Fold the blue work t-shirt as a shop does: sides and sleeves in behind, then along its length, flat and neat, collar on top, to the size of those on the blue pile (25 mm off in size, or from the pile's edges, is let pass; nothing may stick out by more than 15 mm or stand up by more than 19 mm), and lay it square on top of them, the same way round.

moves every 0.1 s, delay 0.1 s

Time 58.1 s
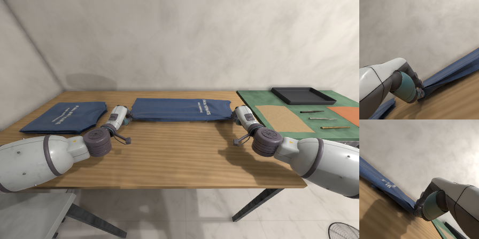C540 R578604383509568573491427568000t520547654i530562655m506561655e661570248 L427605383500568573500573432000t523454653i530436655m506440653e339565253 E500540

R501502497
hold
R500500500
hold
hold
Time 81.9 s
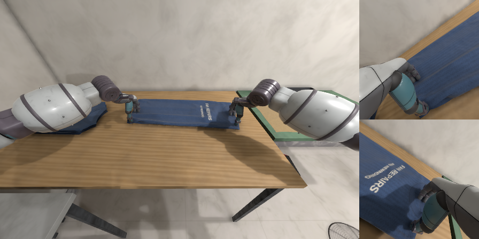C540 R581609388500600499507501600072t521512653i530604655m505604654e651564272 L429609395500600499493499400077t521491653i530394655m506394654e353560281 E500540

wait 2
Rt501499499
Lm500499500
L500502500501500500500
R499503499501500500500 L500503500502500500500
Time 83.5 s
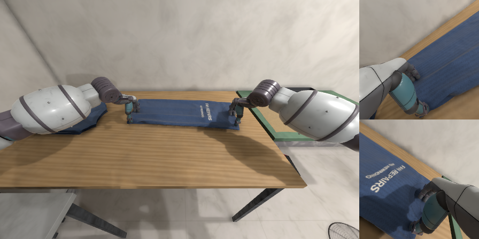C540 R581609388500600500507500600080t521508653i530609654m505608654e651564271 L429610395500600500493500400085t521494653i530389655m505388654e353560280 E500540

R500502496t501487499i500504500m500507500 L500503496t501519498i500491500m500485500
R500502497m500506500 L500502497t501513497m501490499
R500502497 L500502498t500499500i500498500
R500502497t501497499m501504500 L500501498t499493502i500499500m501499500
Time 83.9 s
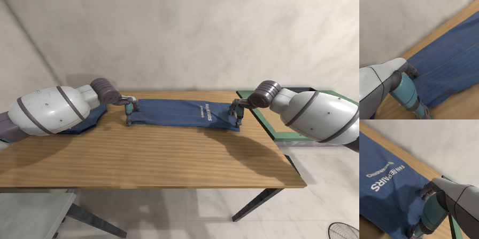C540 R581609386500600500507500600100t521495653i530616654m506615654e652564270 L429610393500600501493501400119t522515651i530377655m505370654e352560278 E500540

R500502497t500499500i500498500m500501500 L501501497t499492502m500502500
R500502497t500506501i500496500m500497500 L500501497m500503500
Rt500511502i500493501m500495501 L500501497m500505500
Rt500511502i500494501 L500501497i499501500m500505501
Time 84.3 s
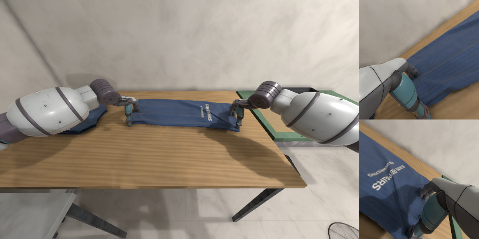C540 R581609385500600500507500600098t522496653i530615654m506616654e653563269 L429610392500600501493501400115t521508653i530375654m506370654e351560277 E500540

Rt500507500m500497500 L500501498i499502500m500505501
Rt500502500i500499500m500499500 L500501499m500504501
Ri500501500 L500501499i500501500m500504501
Rm500499500
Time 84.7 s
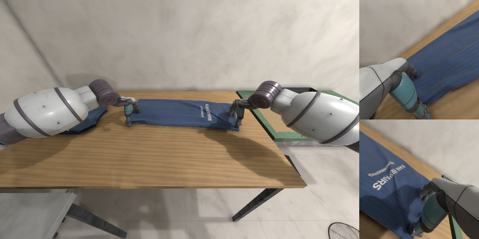C540 R581609385500600500507500600087t522503654i530609655m506611654e653563269 L429610391500600501493501400111t521507653i529377654m506375654e351560277 E500540

Lm500503500
Rt500499500 Lm500503500
hold
Ri500501499
Rm500501500 Lm499502500
R500502500 L500500501
R500497500 L500496501
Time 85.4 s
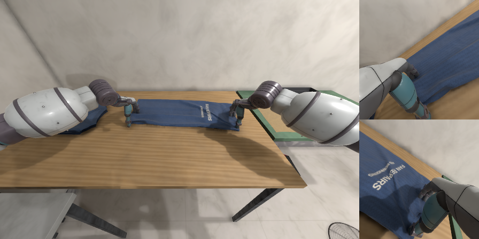C540 R581609385500600500507500600088t521502654i530611655m506611654e653563269 L429610390500600501493501400110t521507653i529377654m506377654e351560277 E500540

R500492500 L500491500
R501485500t500499499e502492501 L500484500m500499500e499491502
R500480500i500504500m500504500e502490502 L500480500e499489503
R500478499t500498499i500505500m500505500 L500478499m501498500
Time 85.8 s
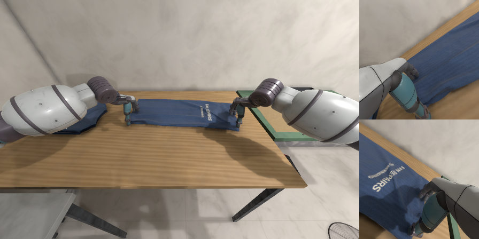C540 R581605385500600500507500600089t521502654i530611654m506612654e653562269 L429606390500600501493501400109t521507653i529377654m505379654e350558277 E500540

R499479499t500498500 L501479499
R498479498 L502479498
R498480496 L503480497
R498483496 L503483497
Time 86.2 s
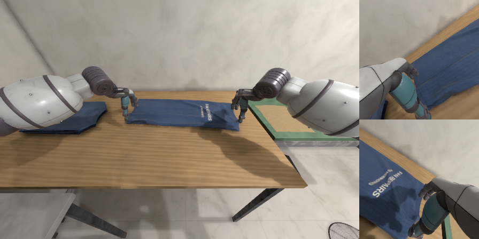C540 R580596384500600500507500600096t521500653i530616654m506616654e653558270 L429597390500600501493501400110t521507653i529377654m506377654e350555278 E500540

R498487496 L502487497
hold
R500499500 L500499500
hold
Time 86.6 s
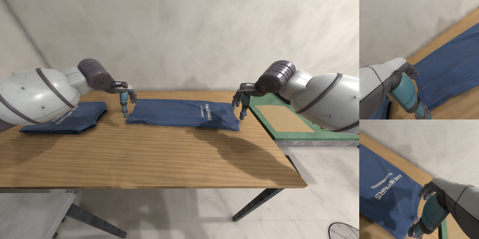C540 R580590382500600501507499600096t521500653i530616654m506616654e653557270 L430591389500600501493501400110t521507653i529377654m506377654e350553278 E500540

R500500500
Lt500498500i500502500m500502500
L499502501t500494500i500505500m500505500
L498504503i500505500
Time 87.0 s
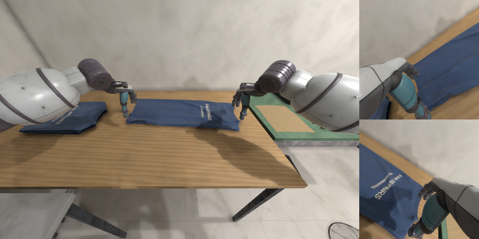C540 R580590382500600500507500600096t521500653i530616654m506616654e653557270 L430591389500600501493501400108t521506653i529378655m506378654e350553278 E500540

L496508505t500495500i500505500m500505500
L495510506t500495500i501505500m500505500
L495512506t500497500i500502500m500501500
L496512506t500488501i500507501m500504500e500501499
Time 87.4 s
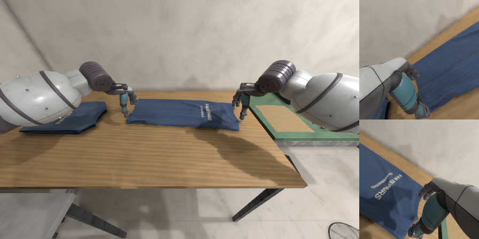C540 R580590382500600500507500600096t521500653i530616654m506616654e653557270 L428595391500600501493501400094t521499653i530385655m506384654e350554278 E500540

L496512505t500499500i500501500m500502500
L497512504501499500500t500493500i500505500m500503500
L498514502t500504499i500498499m500501500
L499514501i500498500
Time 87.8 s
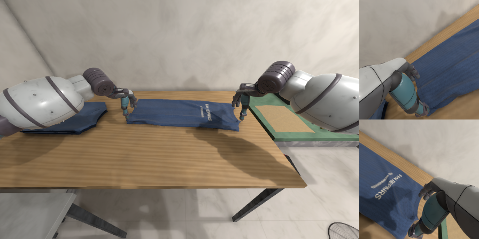C540 R580591382500600500507500600096t521500653i530616654m506616654e653557270 L427601393500600501493501400085t521493654i530389655m506386654e351556278 E500540

L499514501
L500514501
L500514500
L500513499
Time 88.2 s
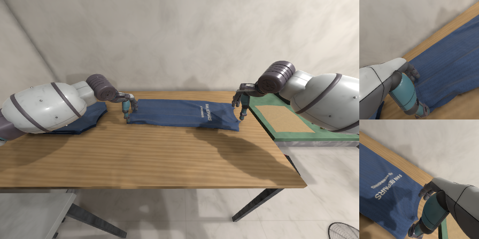C540 R580591382500600500507500600096t521500653i530616654m506616654e653557270 L426607393500600501493501400090t521497653i530386655m506387654e351558278 E500540

L500510500
L500507500
hold
hold
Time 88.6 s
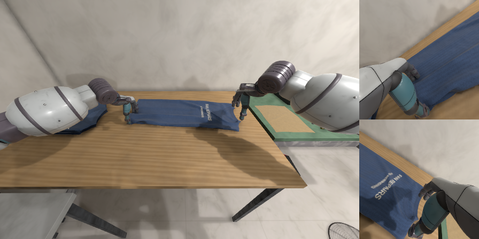C540 R580591383500600500507500600096t521500653i530616654m506616654e653557271 L426610393500600501493501400090t521497653i530386655m506387654e351560278 E500540

Lt501501501
Lm499499500
hold
L499504499t501506500i500496500m499495500
L499504498t501510500i500492500m500490501
L499504497t501515499i500490500m500486500
L500504496t501515497i500491500m500485500
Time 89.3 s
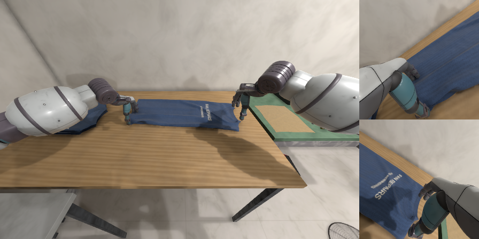C540 R580591383500600500507500600096t521500653i530616654m506616654e653557271 L426610393500600501493501400098t521501654i530383655m505382655e351560277 E500540

L500504496t500512496m500488499
L499504496
L499503497t499501500m501497499
L500502497t499495502m501500500
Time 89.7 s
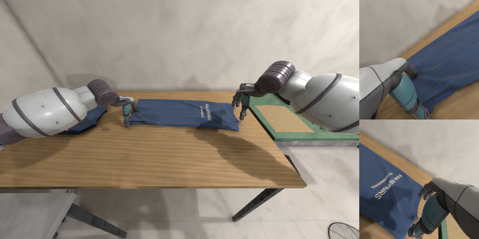C540 R580591383500600500507500600096t521500653i530616654m506616654e653557270 L426611391500600502493502400119t522516650i530373654m505367654e350560276 E500540

L500502497m500502500
L500502497m500503500
L500502497t500497501m500505500
Lt501498501m500505501
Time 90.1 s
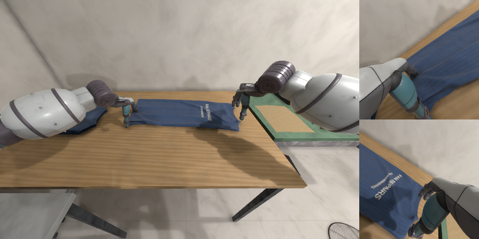C540 R580591383500600500507500600096t521500653i530616654m506616654e653557270 L426611390500600502493502400119t521512652i530372654m506367654e349560275 E500540

Lt501498501i500502500m500505501
L500502500m500505501
Lm500505501
hold
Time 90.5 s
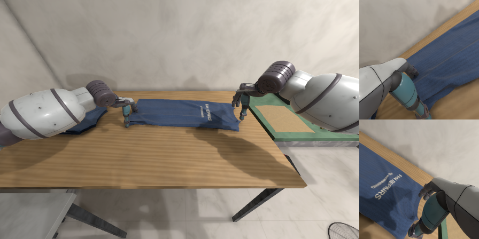C540 R580591383500600500507500600096t521500653i530616654m506616654e653557270 L426611390500600502493502400117t521510653i530374654m506371654e349560275 E500540

Li500501501m500504501
hold
hold
hold
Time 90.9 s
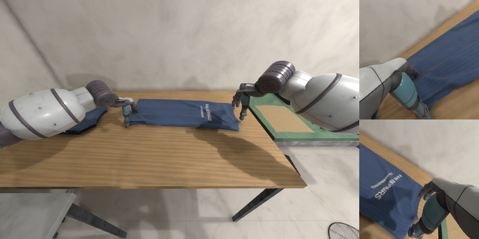C540 R580591383500600500507500600096t521500653i530616654m506616654e653557271 L426610390500600502493502400116t521510653i530374655m506373654e349560275 E500540

R501497501t500502500i500497500m500498500 L500496500t500498501m500503501e499494501
R503493501501499500500t500505500i500494500m500495500 L500488500t500494500i500503499m500506500
R505488500501497500500t500509500i500491500m500491500 L500477500t500492500i500506500m500508500
R506485499500496500500t500511500i500489500m500489500 L501469499500499500500t500489500i500508499m500509499
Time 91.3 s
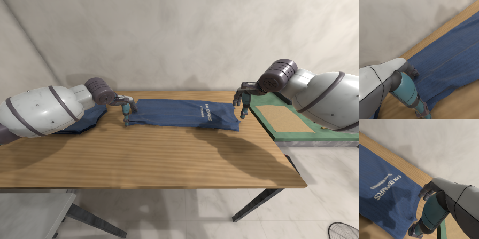C540 R580589383500600501506499600090t521502653i530612654m506613654e654556270 L426607390500600502493502400110t521508653i530378655m506378655e349558275 E500540

R507482499500496500500t500512500i500489500m500489500 L502466499500498500500i500509500m500510500
R508482500500496500500t500511500i500489500m500489500 L504467500500496500500t500496499i500510500m500511500
R508482501500496500500t500510500i500495500m500490500 L507468500500495500500t500499498i500511500m500511500e504489509
R507482501500496500500t500502500i500495500m500495500 L511470499500495500500t500496499i500511500m500511500e506486512
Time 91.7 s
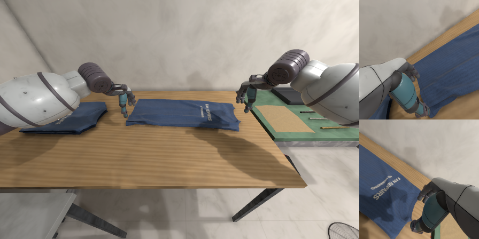C540 R584581382500600501499499600063t521516653i530598654m506600654e655554269 L427593390500600502498502400088t522497654i529389655m506390655e349554277 E500540

R507481500500496500500t500502500i500497500m500496500 L514470498500495500500t500492500i500511500m500511500
R507481500500496500500t500502500e504490496 L516472497500495500500t500490500i500510500m500510500
R507482500501496500500t500499500i500500501m500499500 L517474498500495500500t500489500i500505500m500505500
R507482500501496500500t500506500i500496500m500498500 L520475498499495501500t500489500i500505500m500504500
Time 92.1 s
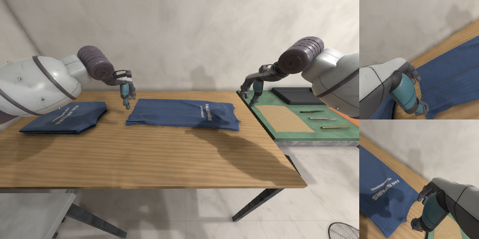C540 R586573382500600501493499600055t521519653i530595654m506595654e656550268 L433580389500600503506502400066t522489653i529402655m506403655e352549282 E500540

R508482500500496500500t500501500i500499500m499500500 L522478498499495501500t500497500i500504500
R507484500500496500500t500503500i500497500m500499500 L522481497500496500500t501487499i500512499m500507499
R505488500i500501500m500501500 L518486498500497500500t499500500i500501500m499500500
R503491500500498500500 L512490498500498500500t500497500
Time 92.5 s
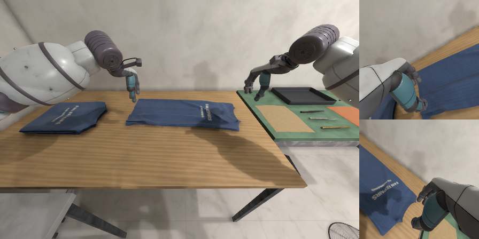C540 R589565382500600502487498599051t522522653i530593655m506594654e657548267 L442571388500600502512502401049t522478653i529410654m506408654e358546289 E500540

R501495500 L506496499m500497500
Lm500499500
hold
hold
B500499501
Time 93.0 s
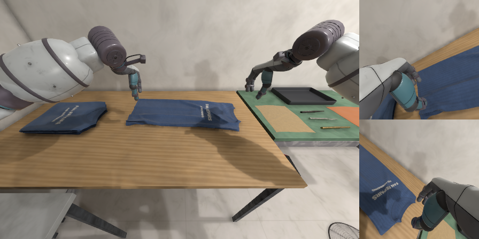C540 R590564382500600502486498599052t522522653i530594655m506595654e657547267 L445569387500600502514502401052t522479653i529406655m506406654e360546292 E500540

B500497502
B499495505
L501500500 B499492508
B499488510
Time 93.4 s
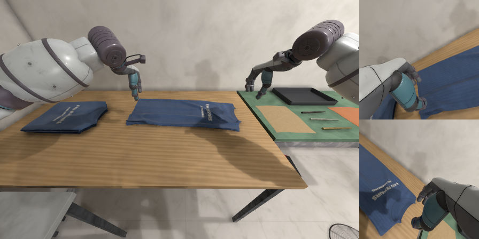C540 R590564382500600502486498599052t522522653i530594655m506595654e657547266 L445569387500600502514502401052t522478653i529406655m506406654e360546292 E500540

B498485513
B498483516
B498480518
B498478520
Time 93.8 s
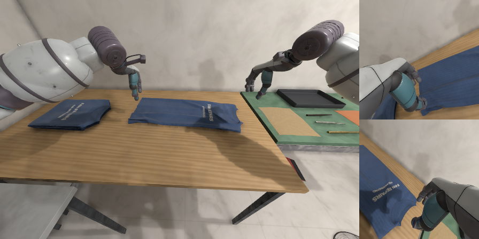C540 R590564382500600502486498599052t522522653i530594655m506595654e656547266 L445569387500600502514502401052t522478653i529406655m506406654e360546293 E500540

B497476522
B497473524
R501500500 B497471526
B497469528
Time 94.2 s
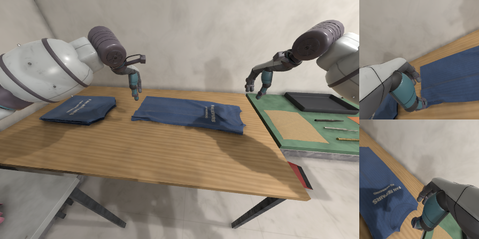C540 R590564382500600502486498599052t522522653i530594655m506595654e656547266 L445569387500600502514502401052t522478653i529406655m506406654e360546293 E500540

B497467529
B497466531
B497465533
B496463534
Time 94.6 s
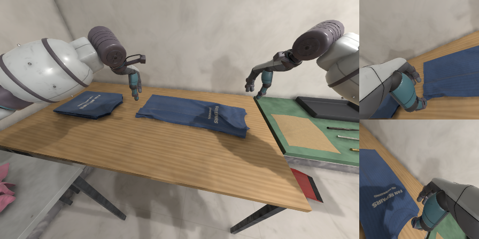C540 R590564382500600502486498599052t522522653i530594655m506595654e656547265 L445569387500600502514502401052t522478653i529406655m506406654e360546294 E500540

B496462534
B496461534
B497461535
B497460536
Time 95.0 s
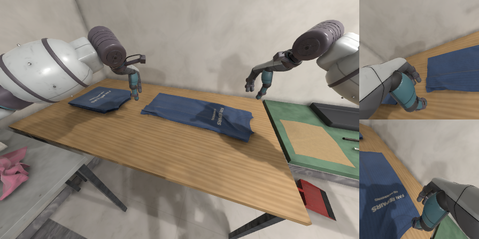C540 R590564382500600502486498599052t522522653i530594655m506595654e656547265 L445569387500600502514502401052t522478653i529406655m506406654e359546294 E500540

B497460536
B496461536
B496461536
B496461535
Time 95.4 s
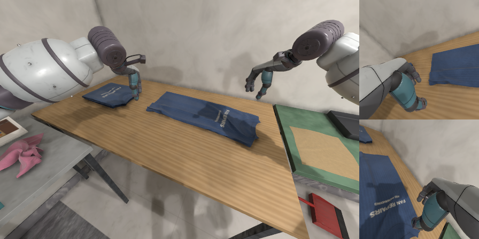C540 R590564382500600502486498599052t522522653i530594655m506595654e656547265 L445569387500600502514502401052t522478653i529406655m506406654e359546294 E500540

B497462534
B497463533
B497464532
B496466531
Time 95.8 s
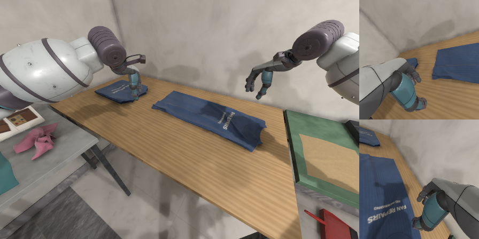C540 R590564382500600502486498599052t522522653i530594655m506595654e656547265 L445569387500600502514502401052t522478653i529406655m506406654e359546294 E500540

B496468530
B497469528
B498471526
R500501501 B498473525
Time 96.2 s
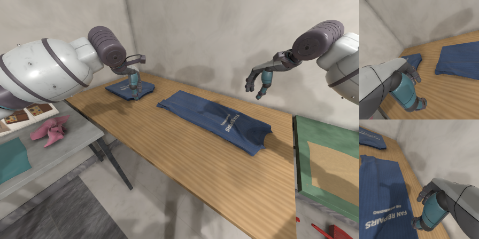C540 R590563382500600502486498599052t522522653i530594655m506595654e656547266 L445569387500600502514502401052t522478653i529406655m506406654e360546293 E500540

B497475523
B497477520
B498480518
B498483516
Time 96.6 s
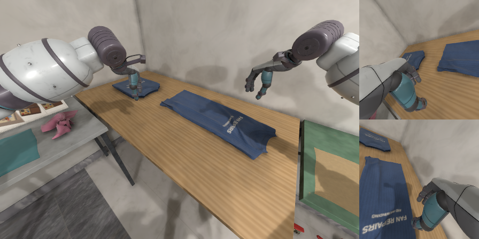C540 R590564382500600502486498599052t522522653i530594655m506595654e656547266 L445569387500600502514502401052t522478653i529406655m506406654e360546293 E500540

B498486513
B499489510
B499491508
B499494505
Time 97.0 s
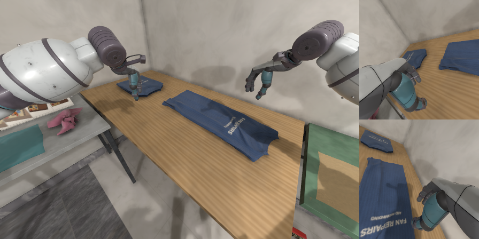C540 R590564382500600502486498599052t522522653i530594655m506595654e657547267 L445569387500600502514502401052t522478653i529406655m506406654e360546292 E500540

B500497503
hold
hold
hold
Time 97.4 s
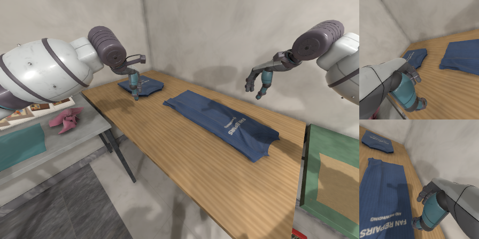C540 R590564382500600502486498599052t522522653i530594655m506595654e657547267 L445569387500600502514502401052t522478653i529406655m506406654e360546292 E500540

hold
hold
E496500
E487500
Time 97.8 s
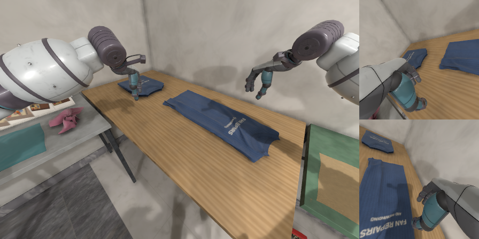C540 R590564382500600502486498599052t522522653i530594655m506595654e657547267 L445569387500600502514502401052t522478653i529406655m506406654e360546292 E500540

E482500
hold
hold
hold
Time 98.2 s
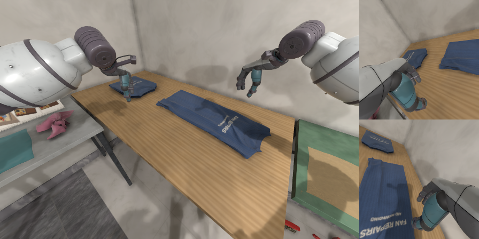C540 R581564388500600502480498598052t522522653i530594655m506595654e654547276 L435569384500600502520502402052t522478653i529406655m506406654e357546283 E496540

hold
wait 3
R499500503500499500500t500502500i500498500m500498500 L504500500500499500500t500497500i500503500m500502500
R497500505500498500500t500505500i500495500m500495500 L510500500500498500500t500494500i500505500m500505500
R495501508500497500500 L515500500500498500500
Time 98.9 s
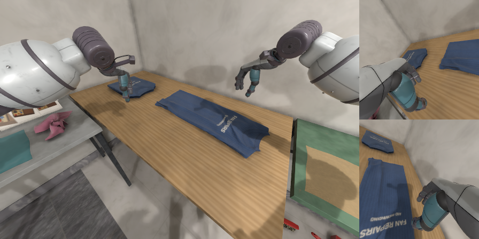C540 R580564389500600502479498598051t522522653i530594655m506594654e654547278 L435569383500600502521502402051t522478653i529407655m506406654e357546283 E496540

R495501511500497500500t500502500i500498500m500499500 L519501500500497500500t500497500m500501500
R493501513500496499500t500511498i500493499m500497499 L524501500500496500500t500490498i500507498m500503499
R492502515501495499500t499500500i500499500m500499500 L527501500500495500500t499500500i500501500m500501500
R491504517501494500500t500507499i500495499m500497499 L531502500500494500500t500494499i500504499m500503500e521498521
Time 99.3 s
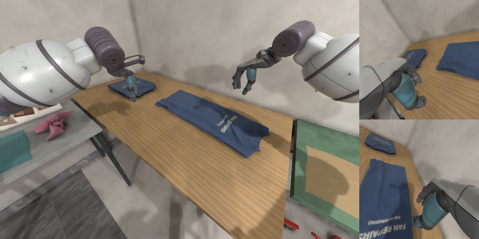C540 R577564393500600502474498597042t522527653i530589655m506590654e651548282 L443569383500600502525502403041t522472653i529412654m506410654e362546288 E496540

R490505518500493500500t500496501i500503501m500500501 L535503499500493500500t500504501i500497501m500500501e526497524
R490506519500493499500i500502500 L535503499500493501500e526499523
R490507519501493499500 L534504500499494501500e528501523
R491507517501493499500i500501500 L534505500499494500500e529501522
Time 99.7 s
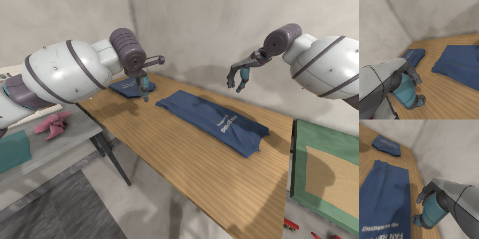C540 R573566401501600502464499593038t521529653i530587655m506589655e645550288 L457570383500600502535502406038t522471653i529413654m506412655e372546298 E496540

R491507516501493500500 L534505500500493500500
R491508516501493500500 L532505500500493500500
R492510515501493499500 L532506499500494500500e526492517
R491510515501493499500 L532506500500494500500e524478516
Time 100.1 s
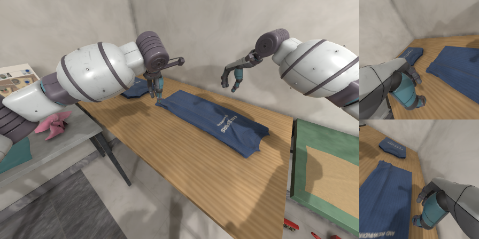C540 R569569408502600503454498589041t521528653i530589655m506589655e640551294 L472572383500600502544502410040t522472653i529412655m506411655e385547307 E496540

R492510514501493500500 L530505500500493500500e524471515
R492511513500493500500 L530507499500493500500e526470514
R493511512500493499500 L529507500500493500500e525470512
R492512512501493499500 L529508500500494500500e529470512
